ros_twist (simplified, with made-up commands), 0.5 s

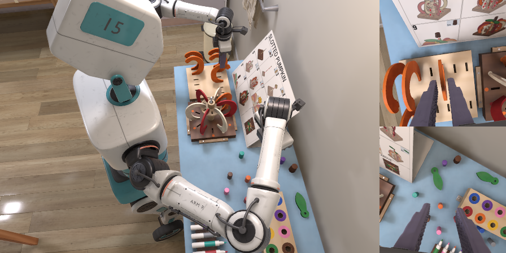R 443 -280 304, 14 0 -99, 0 -100 0, 47. L 544 234 161, 0 0 -100, -32 -95 0, 19. Base. Camera 83 -537 1138, 16 47 -87, 91 -41 -6

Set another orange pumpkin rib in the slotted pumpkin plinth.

right_twist: {linear: {x: 0.000, y: 0.000, z: 0.000}, angular: {x: 0.00, y: 0.00, z: 0.00}}
right_gripper: {position: 0.047}
left_twist: {linear: {x: -0.001, y: 0.000, z: -0.029}, angular: {x: 0.00, y: 0.00, z: 0.00}}
left_gripper: {position: 0.019}
cmd_vel: {linear: {x: 0.000, y: 0.000}, angular: {z: 0.000}}
